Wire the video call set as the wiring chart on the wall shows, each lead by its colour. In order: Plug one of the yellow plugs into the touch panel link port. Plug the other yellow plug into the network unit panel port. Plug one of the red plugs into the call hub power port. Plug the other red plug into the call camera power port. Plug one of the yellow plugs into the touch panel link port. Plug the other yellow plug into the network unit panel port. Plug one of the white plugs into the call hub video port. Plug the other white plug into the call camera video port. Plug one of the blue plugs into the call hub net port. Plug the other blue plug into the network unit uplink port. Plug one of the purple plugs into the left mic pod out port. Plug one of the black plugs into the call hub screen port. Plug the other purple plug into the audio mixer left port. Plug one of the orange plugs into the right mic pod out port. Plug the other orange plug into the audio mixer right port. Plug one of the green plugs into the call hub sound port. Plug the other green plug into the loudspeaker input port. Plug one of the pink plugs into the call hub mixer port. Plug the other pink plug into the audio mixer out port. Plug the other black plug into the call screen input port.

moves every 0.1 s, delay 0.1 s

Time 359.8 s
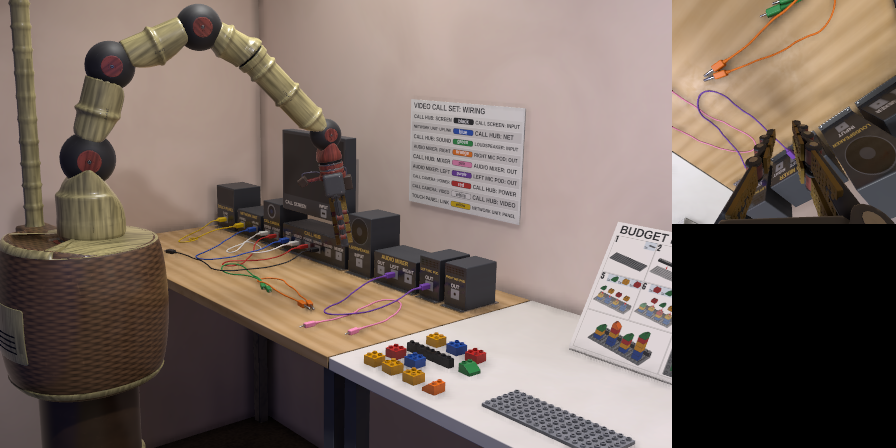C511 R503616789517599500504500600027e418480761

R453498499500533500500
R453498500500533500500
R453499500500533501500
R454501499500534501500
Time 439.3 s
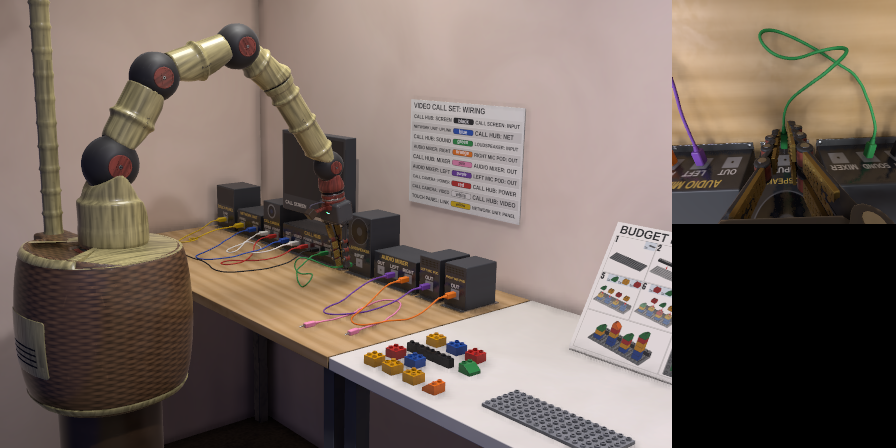C511 R505639817515598512438500579010e439491767

hold
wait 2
R505498503500499500500
R510497506499498500500
R510498507
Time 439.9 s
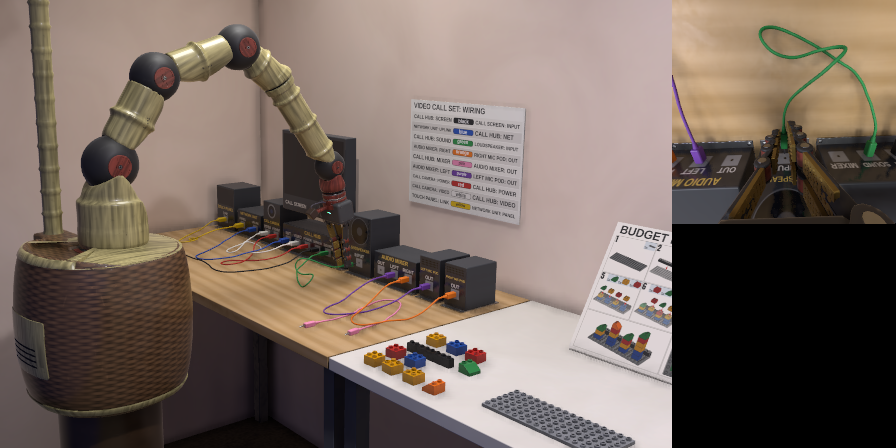C511 R506638818514598512438500578010e440492767

R507499506
R504498503501500500500
hold
hold
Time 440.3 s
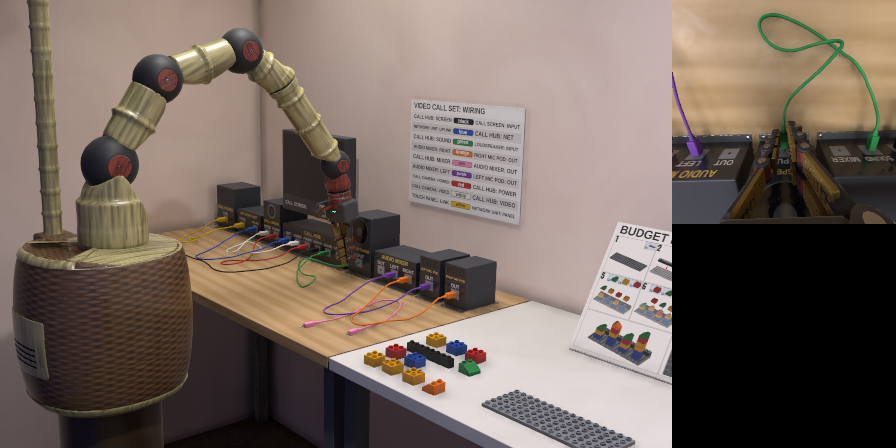C511 R509638820513599511437500578010e442494768

R504498502
R507498504
R507498505
R508498505
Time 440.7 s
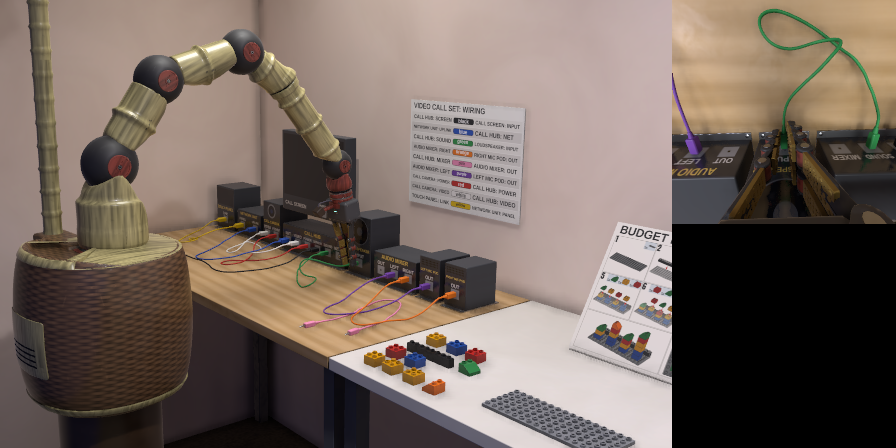C511 R509638820513599511437500577010e442495769

R508499505
hold
R501499500
R498498497
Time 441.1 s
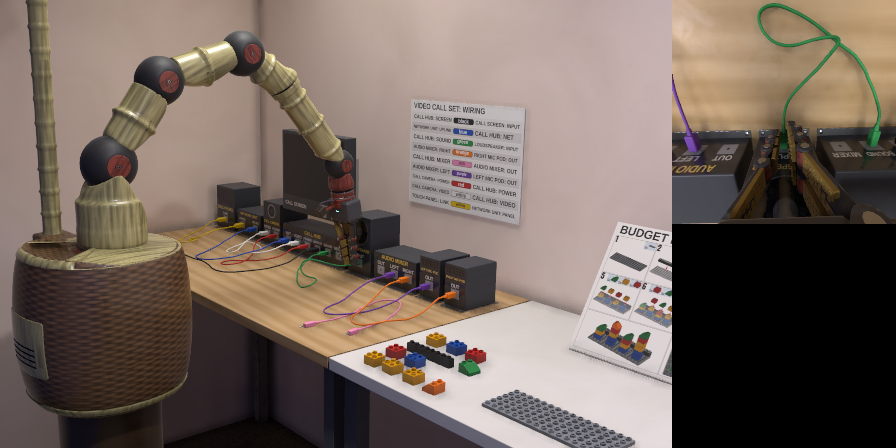C511 R510638821513599511437500577010e443496769

R497498497
hold
hold
hold
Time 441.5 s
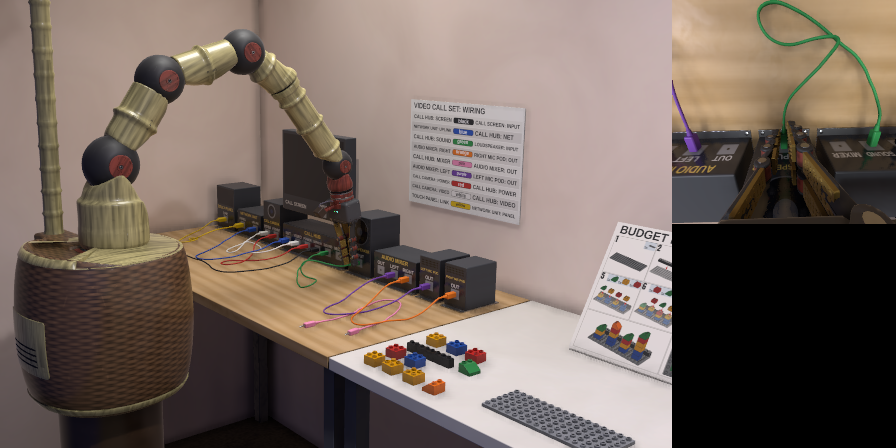C511 R510639821514598512437500577010e442494769

R499498498
R500498499500500500514
hold
hold
hold
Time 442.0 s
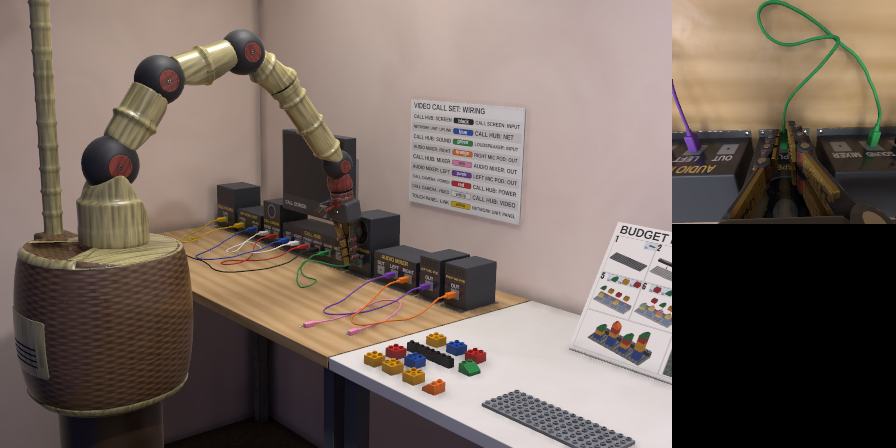C511 R510639821514598512437500577010e442495769

hold
hold
R499496499
R496484496
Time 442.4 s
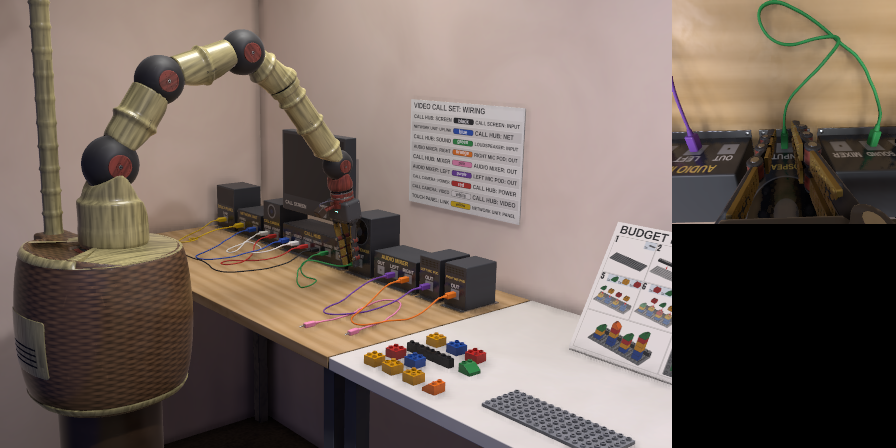C511 R510638821514598512437500577025e442495769

R492471493500501500500
R491460487500506500500
R490457481500513500500
R491462473500522501500
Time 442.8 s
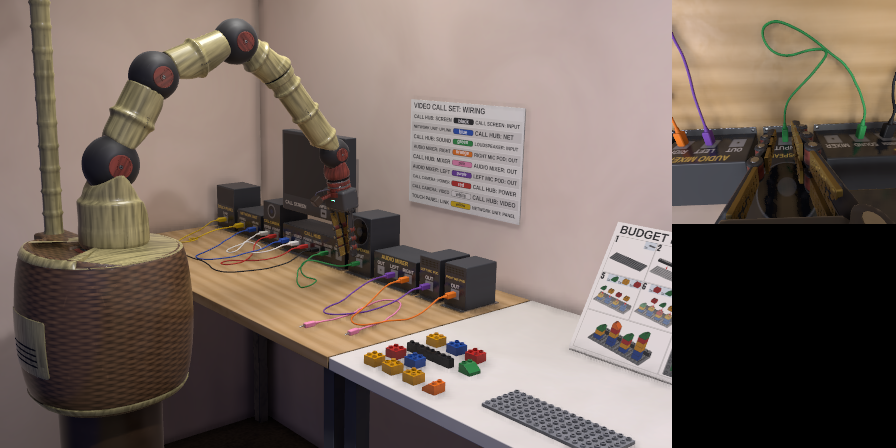C511 R508628818515598511440500580025e437486765

R491473466500529501500
R492486462500533501500
R491495461500534501500
R491500461499535501500
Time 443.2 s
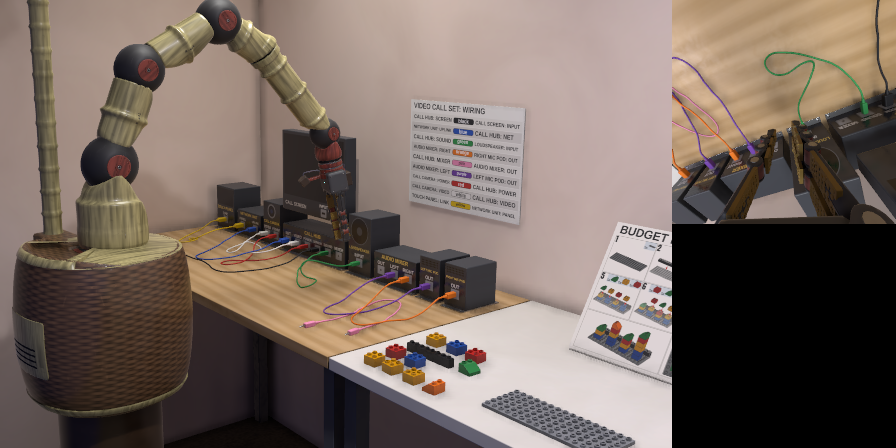C511 R504616805518598506476499597025e429476757

R491499462499535500500
R491499461499534500500
R491499461500534500500
R492499462500534500500
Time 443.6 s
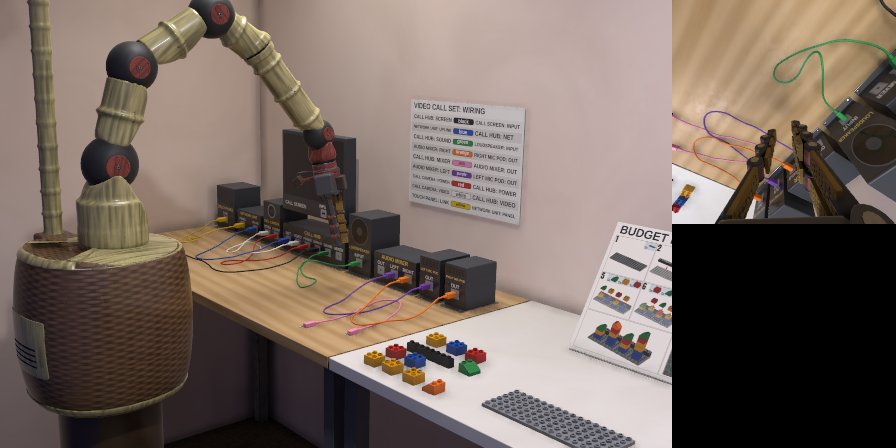C511 R501616788518598496527499596025e426473751

R492499461499534501500
R492499461499534501500
R492499461500534500500
R492499461500534500500
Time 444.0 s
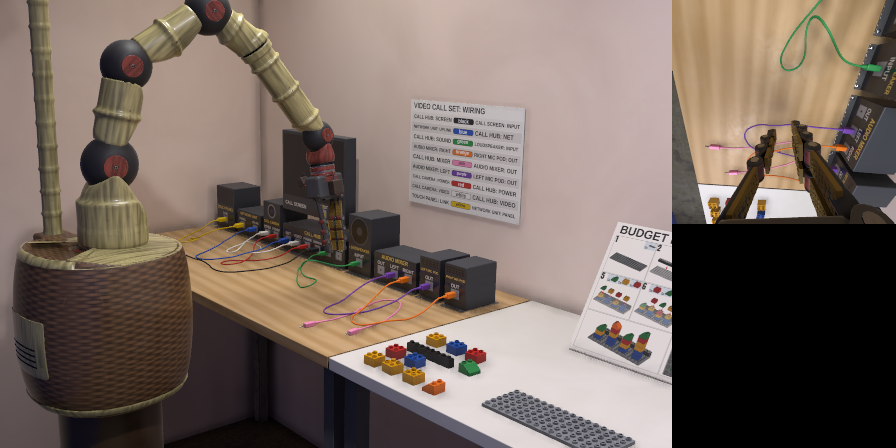C511 R498616771513598488571499570025e425472746

R492498461499534500500
R492498462499534500500
R492499462499534500500
R492499461500534501500
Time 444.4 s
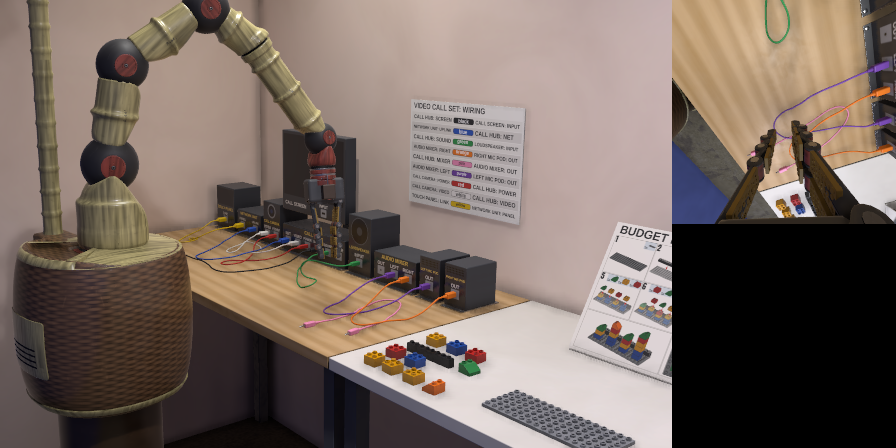C511 R495616754505598483597499525025e426471739

R492499461500533501500
R492500460499533500500
R492504461499534500500
R492515462499533500500
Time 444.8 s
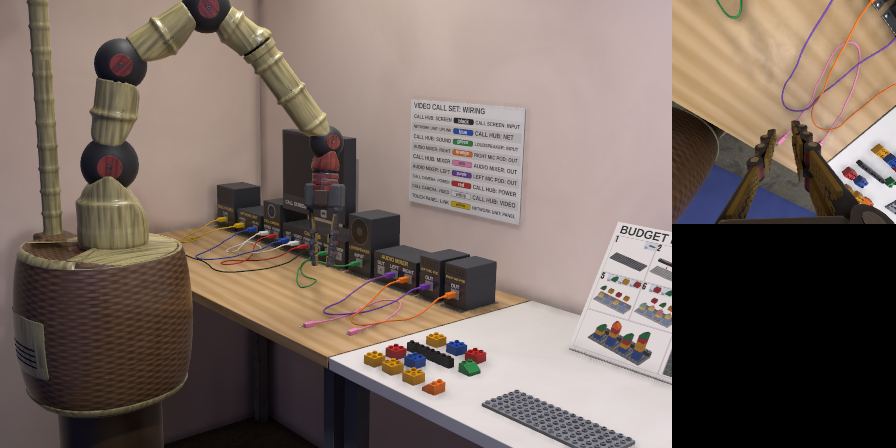C511 R492617737495598482597500474025e427471732

R492527464500530500500
R493534471500525500500
R495532478499519500500
R496525485499513500500
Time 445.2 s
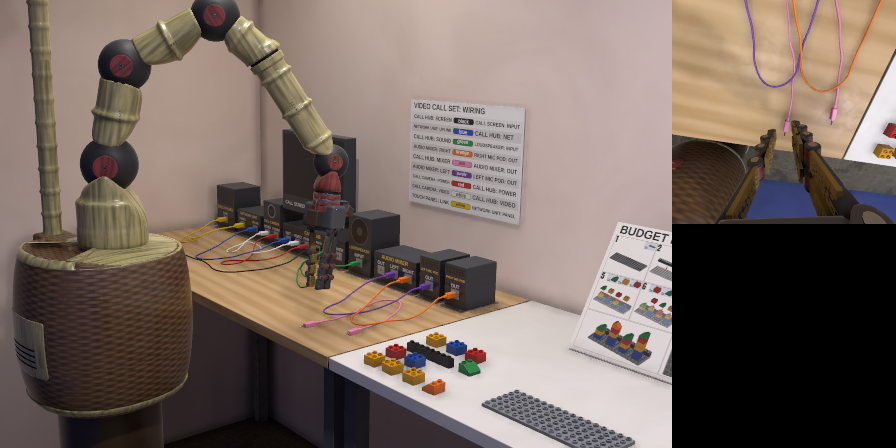C511 R489627722487598487575501434025e435476724

R497516490499508499500
R497508495499504499500
R497503499
hold
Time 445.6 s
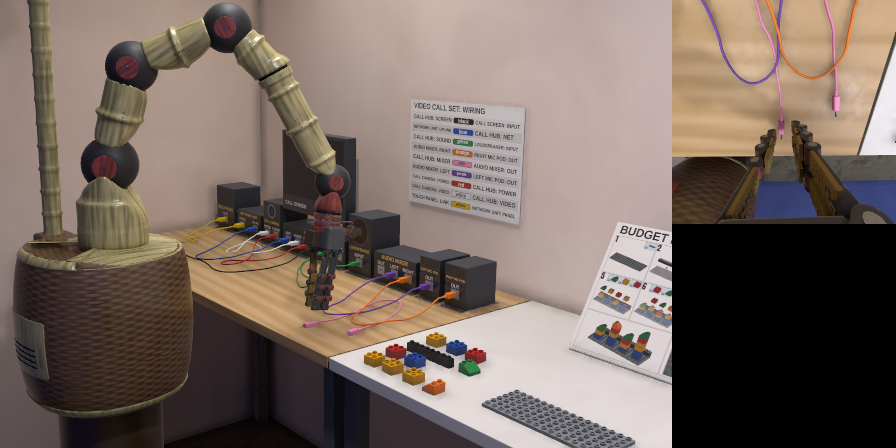C511 R489636717485598488565500424025e440481722

hold
hold
R498511502500502500496
R497523503501503500500
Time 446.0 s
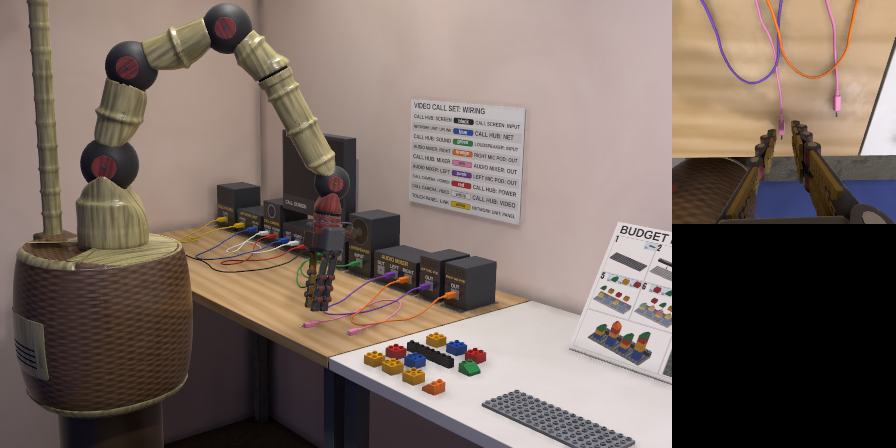C511 R489637717486598487565500424025e440482722

R497524502
R499516501500501499500
R498508501
hold
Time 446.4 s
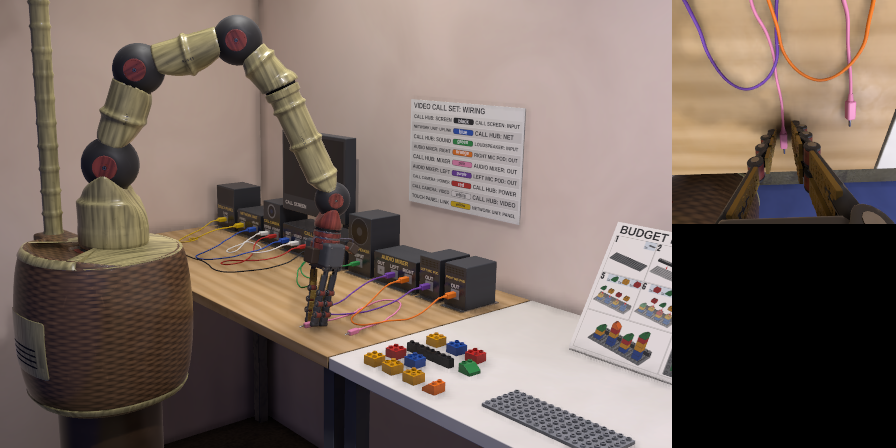C511 R488646718485598488562500422022e445488722

R497501501500499500479
hold
hold
hold
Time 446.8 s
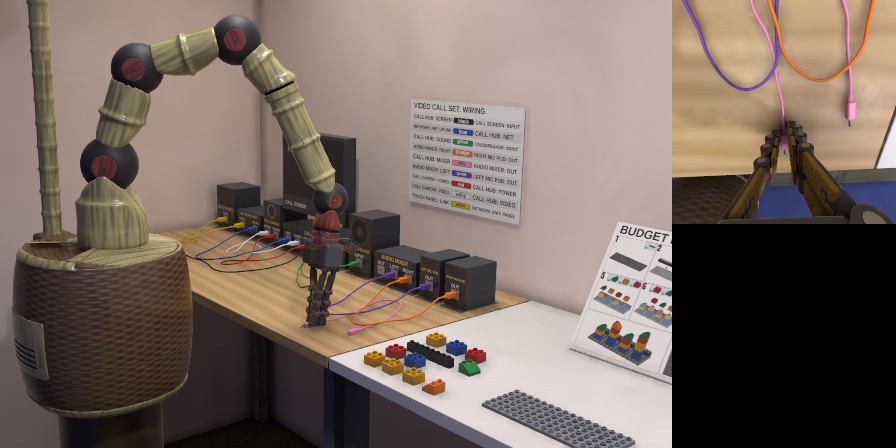C511 R488646718486598488563499422012e445488723

hold
hold
hold
hold
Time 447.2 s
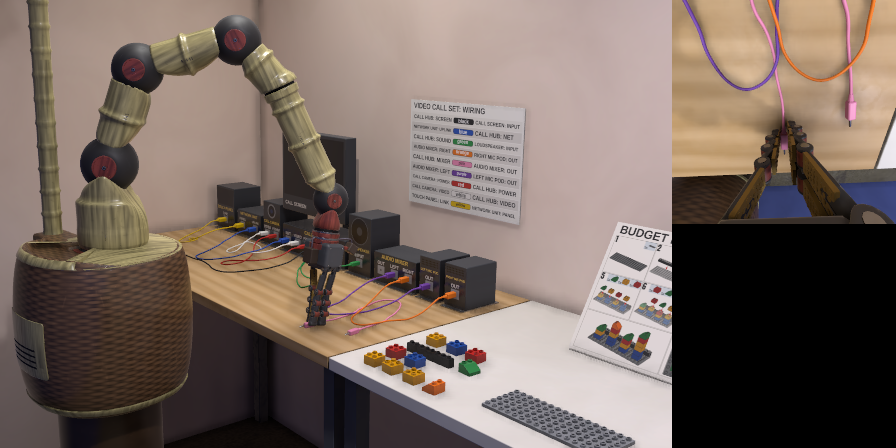C511 R488646718486598488563499422011e445488723

R495493498
R491480494
R486470486
R480467478
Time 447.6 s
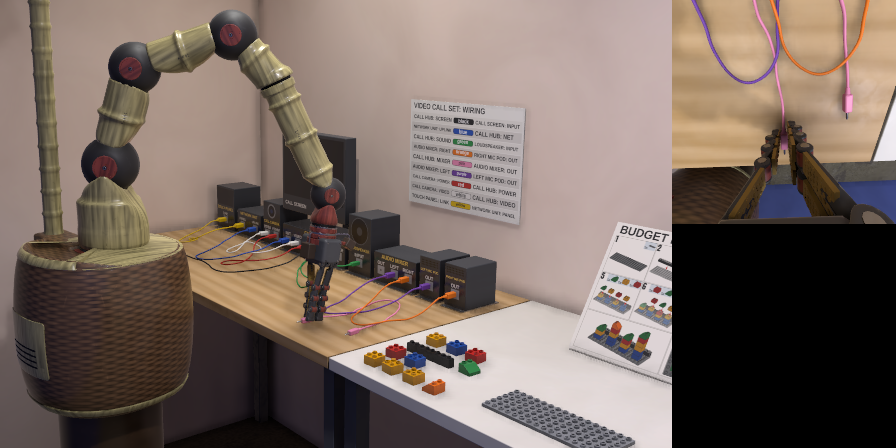C511 R486641716486598488563499422010e442485722

R476470472500499501500
R475473469500498501500
R475475467499498501500
R474474467499497501500
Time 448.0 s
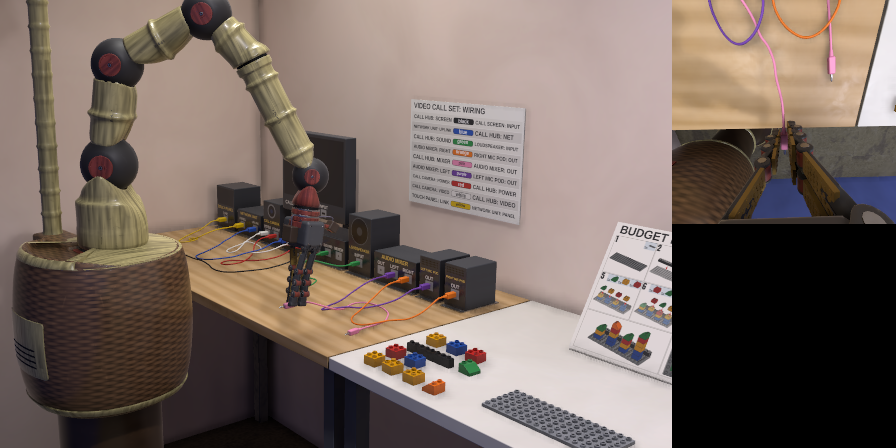C511 R476629704487598489564500423010e430474715

R474473468499497501500
R474471469499498501500
R474469470499497501500
R474468471499497501500
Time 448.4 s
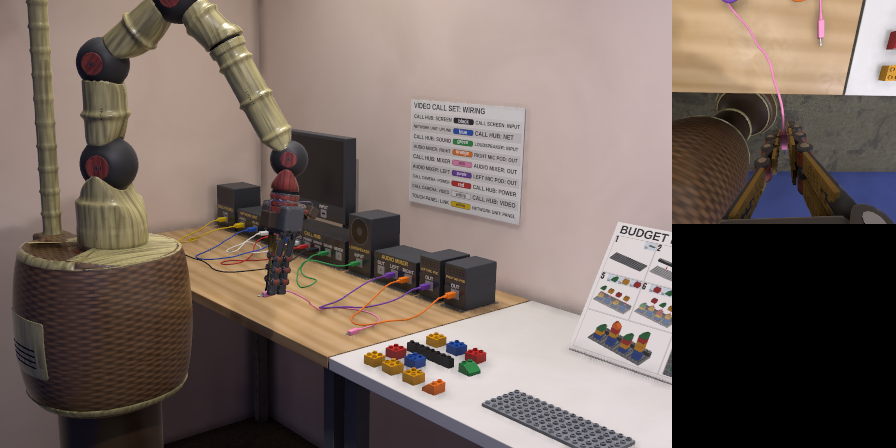C511 R465618690487598488567500426010e416466710

R475468471499497501500
R475467472499497501500
R475468473499497501500
R476468473499497501500
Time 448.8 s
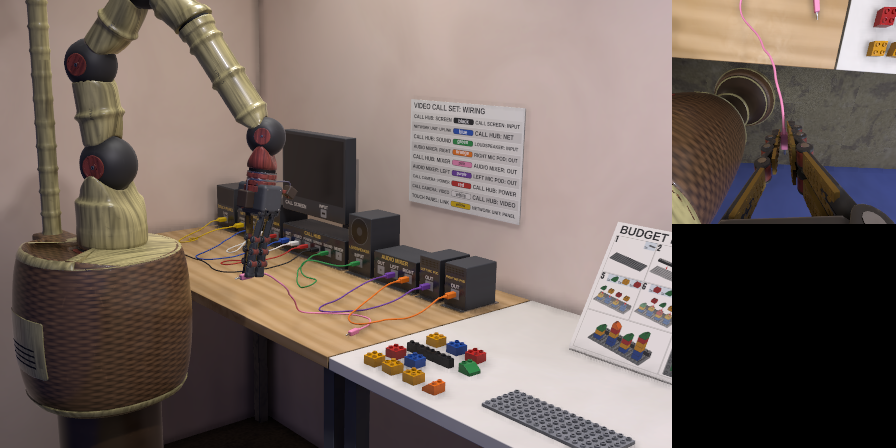C511 R455604678488598488571500429010e400459709

R479472477499497501500
R484478482499498501500
R489487489
R496494495499499501500
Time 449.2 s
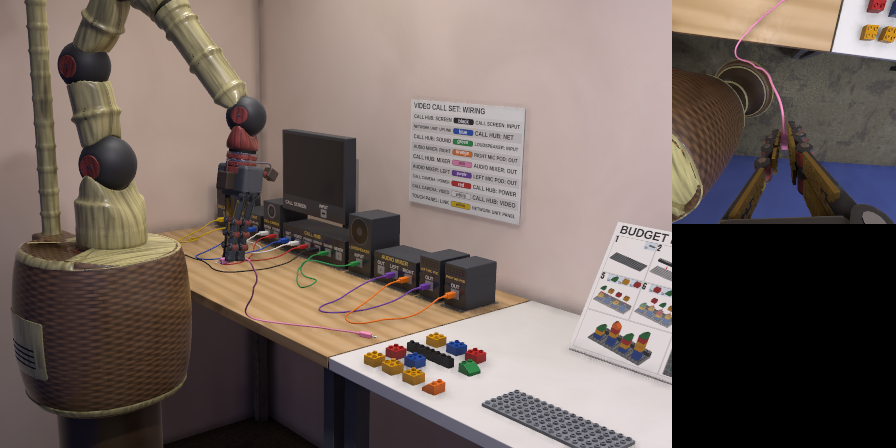C511 R447594669488598487573500432010e388454710

hold
hold
hold
hold
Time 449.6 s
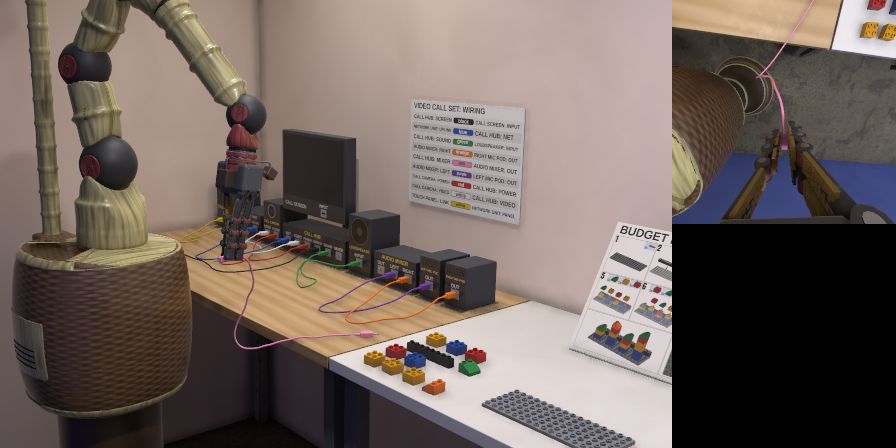C511 R447594668487598486574500432010e388454711

hold
hold
hold
hold
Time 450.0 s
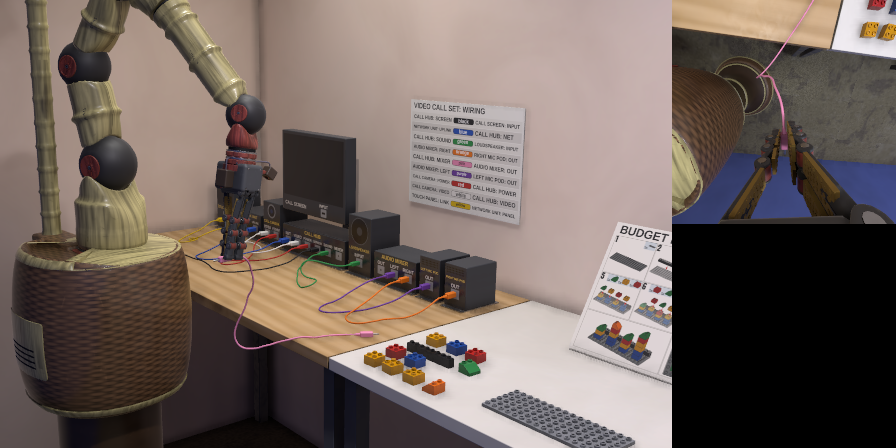C511 R447594668487598486574500432010e388454711

hold
hold
R504497511500493500500
R511496522500486500500
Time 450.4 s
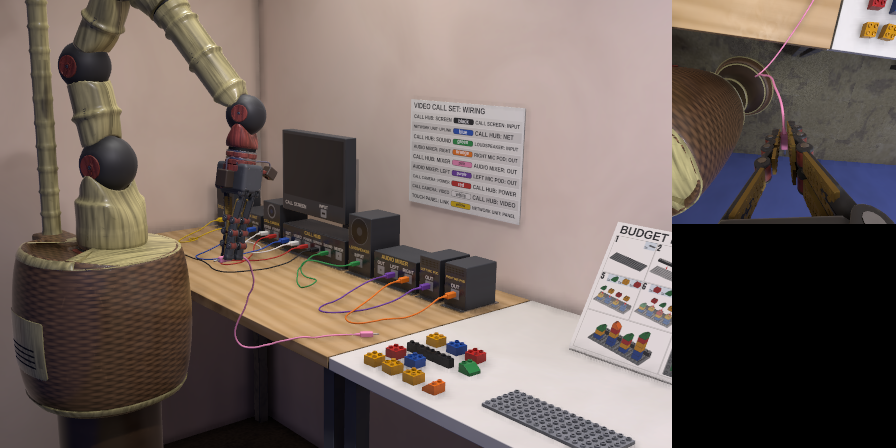C511 R447594669487598486574500433010e388454711

R518496533500479500500
R523495541501474499500
R527494547501469499500
R528494551501466500500
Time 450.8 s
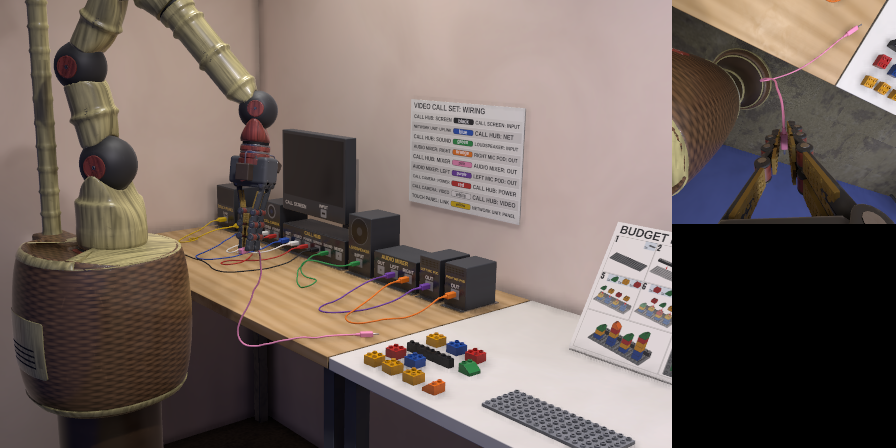C511 R456592684493598481593500462010e387454714

R528492551501465500500
R528490548502465499500
R525485543502465499500
R521479538502465500500
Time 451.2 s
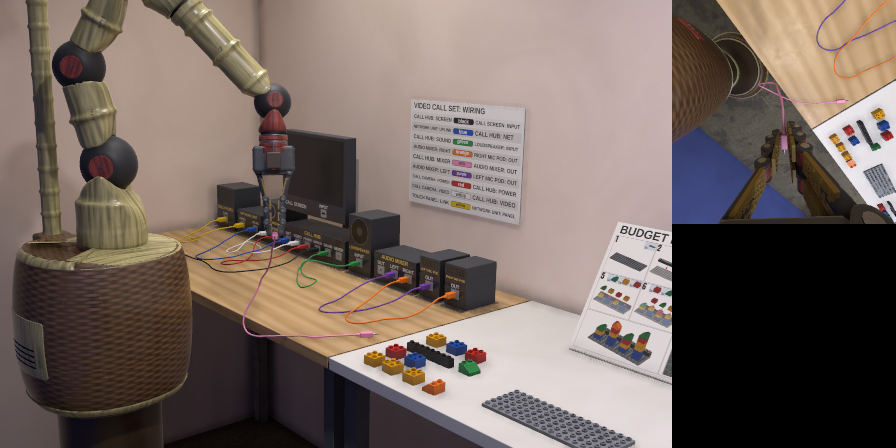C511 R468589705503598480599500514010e387453718

R517473532501464500500
R515469527501464500500
R513465523501465500500
R512462519501465500500
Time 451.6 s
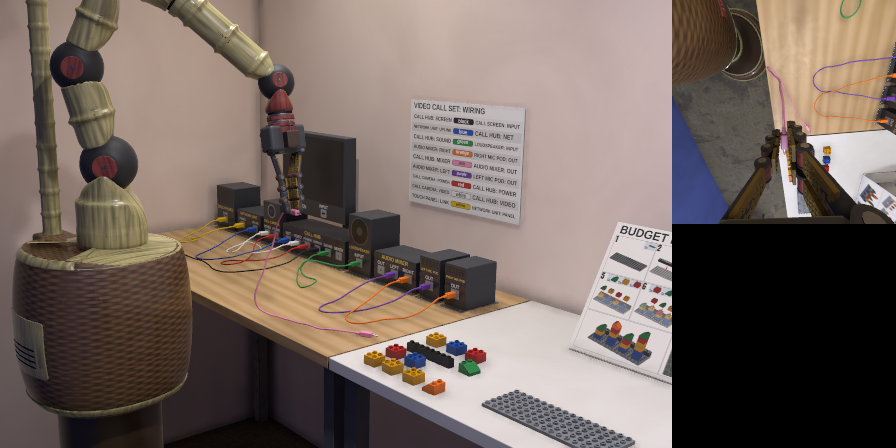C511 R476578719512598485578500563010e383451719

R511461517500464500500
R510460517500464500500
R510460517500465500500
R511460517500465500500
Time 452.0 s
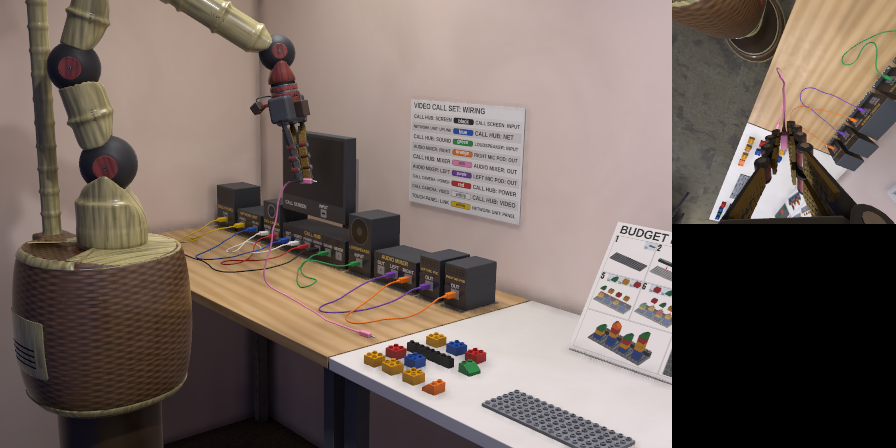C511 R480561727518598493534500594010e375449718

R511461516500465500500
R511461516500465500500
R511461516500465500500
R511460516500466500500
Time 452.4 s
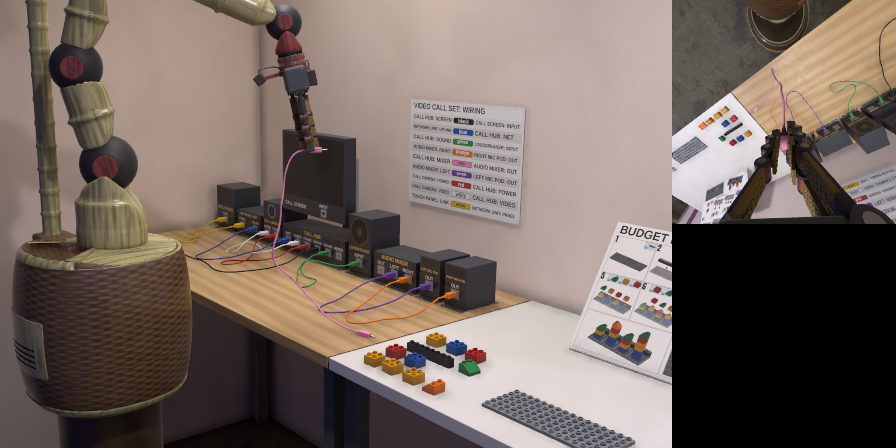C511 R485545735519598503481501598010e373448718

R510453515500468500500
R508447512500473500500
R505445508501483500500
R502446503501491500500
